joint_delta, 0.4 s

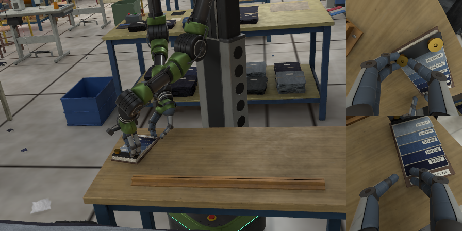R joints -51 -2 77 35 -25 84, 418 151 889, 63 17 -76, 27 -96 0, 24, tips 0 -21 145, 12 20 147, -12 20 147. L joints 5 24 55 37 -89 73, 582 202 904, 1 3 -100, -14 -99 -3, 13, tips 0 14 143, 12 -18 146, -12 -14 146. Torso joints 822. Base. Camera 1219 1368 1670, -53 -73 -44, -77 63 -12

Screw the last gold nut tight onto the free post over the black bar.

R502500494511500492505t500500500i500500500m500510502 L501505490502500491509t500504500i500495500m500495500 B500500500
